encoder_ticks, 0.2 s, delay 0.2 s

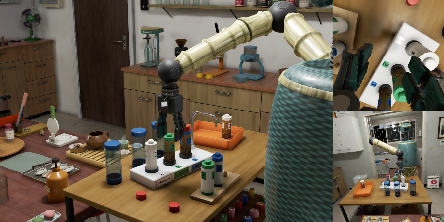R joints 121 23 62 110 113 68 -32, 643 36 1093, -1 0 -100, 95 31 -1, 62. Torso joints 711. Base. Camera -454 936 1616, 74 -60 -29, -63 -78 -1
3419,2305,2752,3302,3337,2818,1684,62,711,0,0,2048

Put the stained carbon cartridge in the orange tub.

3405,2343,2741,3217,3340,2857,1573,62,711,0,0,2048
